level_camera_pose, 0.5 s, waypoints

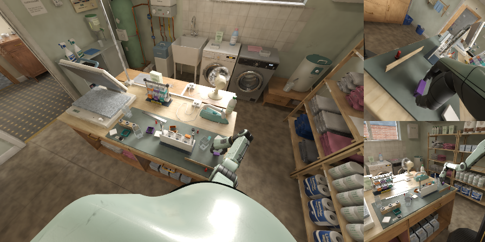R 262 891 420, 0 100 -1, -98 0 20, 27, tips 19 24 149, 20 88 150, 8 52 89, -14 48 79. Base. Camera 944, 0 78 63, 100 0 0
R565723355500600499402500520027t500500500i500500500m500500500r500500500 B500500500

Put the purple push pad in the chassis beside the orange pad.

R565723355500600500402500520007t502524495i503476495m500500496r500500497
